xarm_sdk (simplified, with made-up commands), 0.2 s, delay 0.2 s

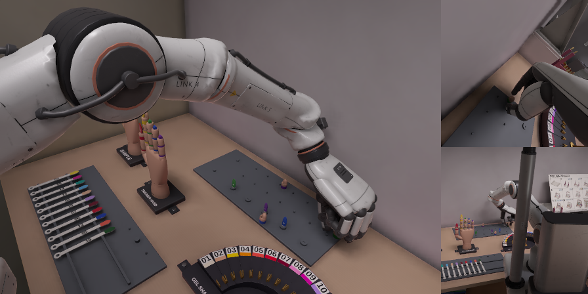R 816 97 31, 2 -5 -100, 41 -91 6, 15, tips 22 40 177, 22 91 178, 9 61 104, -14 57 94, -31 56 85. Base. Camera 372 -213 548, 34 77 -54, 92 -40 2
arm.set_servo_cartesian([815.7, 96.7, 31.2, 176.8, 0.1, 23.9])
arm.set_gripper_position(92)
arm.move_thumb(21.6, 40.1, 176.8)
arm.move_index(21.7, 90.9, 178.2)
arm.move_middle(8.9, 61.4, 104.0)
arm.move_ring(-13.8, 57.3, 94.1)
arm.move_little(-30.5, 55.6, 84.6)
base.move(0.0, 0.0, 0.0)

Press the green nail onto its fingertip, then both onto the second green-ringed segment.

arm.set_servo_cartesian([815.4, 98.3, 63.1, 176.8, 0.1, 23.9])
arm.set_gripper_position(0)
arm.move_thumb(22.7, 54.6, 173.7)
arm.move_index(24.7, 76.7, 175.1)
arm.move_middle(8.2, 62.1, 100.1)
arm.move_ring(-13.8, 57.3, 90.1)
arm.move_little(-29.0, 55.6, 80.5)
